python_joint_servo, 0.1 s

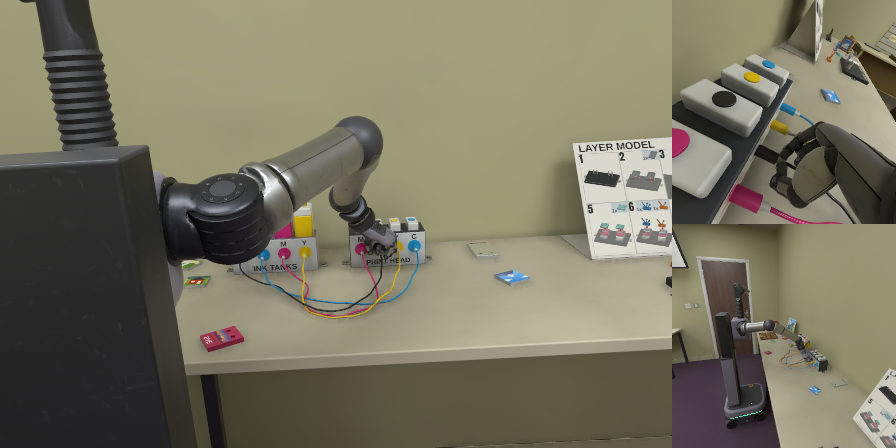R joints 113 43 29 75 81 54 -36, 592 -399 40, 41 10 -91, -14 -98 -17, 0, tips 12 32 89, 16 44 91, 6 38 53, -8 35 47. Torso joints 730. Base. Camera -613 -315 490, 96 2 -29, 0 -100 -6
arm.servo_j([1.981, 0.759, 0.505, 1.304, 1.417, 0.949, -0.632])
arm.gripper.move(0.000)
arm.move_thumb(0.012, 0.032, 0.089)
arm.move_index(0.016, 0.044, 0.091)
arm.move_middle(0.006, 0.038, 0.053)
arm.move_ring(-0.008, 0.035, 0.047)
torso.move(0.730)
base.move(0.000, 0.000, 0.000)

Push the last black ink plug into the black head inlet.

arm.servo_j([1.948, 0.731, 0.526, 1.244, 1.446, 0.943, -0.665])
arm.move_thumb(0.017, 0.049, 0.079)
arm.move_index(0.019, 0.028, 0.079)
arm.move_ring(-0.008, 0.035, 0.048)
